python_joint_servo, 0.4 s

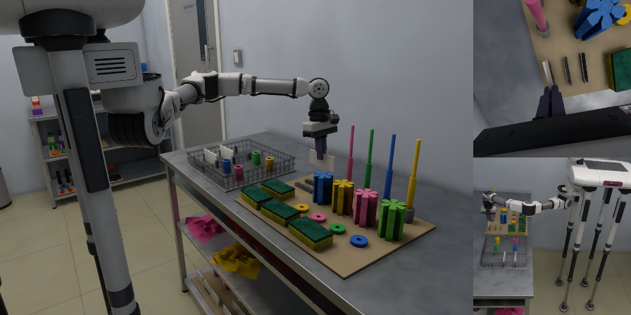R joints -44 97 95 85 78 81 50, 822 -8 102, 1 -11 -99, -100 0 -2, 3. Torso joints 628. Base. Camera 66 -739 471, 47 81 -33, 85 -52 -5
arm.servo_j([-0.768, 1.693, 1.664, 1.482, 1.363, 1.405, 0.881])
arm.gripper.move(0.003)
torso.move(0.628)
base.move(0.000, 0.000, 0.000)

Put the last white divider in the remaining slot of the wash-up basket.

arm.servo_j([-0.953, 1.710, 1.627, 1.493, 1.319, 1.457, 1.041])
arm.gripper.move(0.000)
